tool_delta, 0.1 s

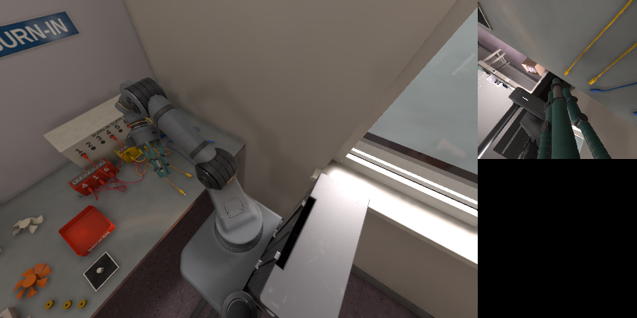R -318 618 362, 37 68 -63, -35 73 59, 24. Base. Camera 727, 0 82 58, 100 0 0

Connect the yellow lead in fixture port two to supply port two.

R504514521500477479500
